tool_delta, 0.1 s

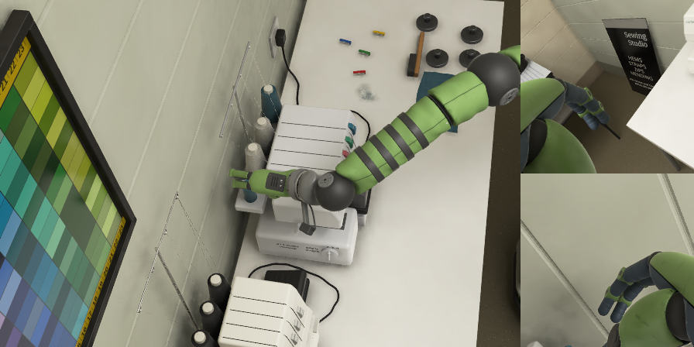R -189 1425 935, -27 80 53, -91 -39 12, 64, tips 15 2 145, 23 81 144, 6 80 143. L 376 1282 604, 0 100 0, 66 0 75, 118, tips 15 27 141, 23 -110 144, 6 -110 144. Camera 1751, -11 82 56, 99 13 0

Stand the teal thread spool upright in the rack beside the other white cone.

R493480482500500501501t500500500i500500499m500500500 L500500500500500500500
